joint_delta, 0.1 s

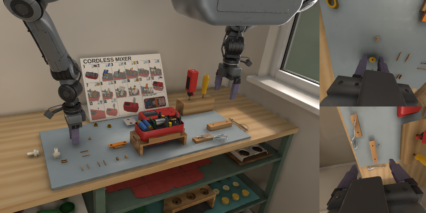R joints 64 59 -110 126 -61 -35 57, 254 -257 201, 0 0 -100, 100 5 0, 94. L joints 59 49 -123 80 -31 -11 34, 346 379 31, 0 0 -100, -100 -4 0, 33. Torso joints 779. Base. Camera -599 491 642, 80 -41 -44, -42 -91 7

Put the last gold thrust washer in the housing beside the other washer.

L500500500501500500500481 B500500500
